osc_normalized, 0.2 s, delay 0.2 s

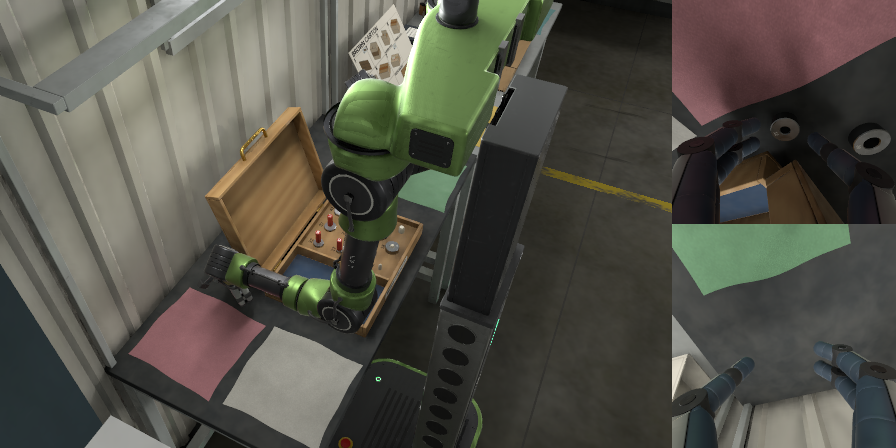R 452 -579 122, 17 -2 -99, 18 98 1, 64, tips 0 -41 145, 12 40 147, -12 40 147. L 485 125 40, -12 -17 -98, 83 -56 0, 51, tips 0 35 145, 12 -33 147, -12 -33 147. Base. Camera -202 896 1357, 31 -61 -73, -89 -45 0

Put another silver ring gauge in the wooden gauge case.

[0.000, 0.000, 0.000, 0.000, 0.000, 0.000, -0.02, 0.000, 0.000, 0.000, 0.000, 0.000, 0.000, 0.000, 0.000, 0.000, -0.005, -0.008, -0.031, 0.007, 0.005, 0.000, 0.19, 0.000, 0.000, 0.000, 0.000, 0.000, 0.000, 0.000, 0.000, 0.000, 0.000, 0.000, 0.000]
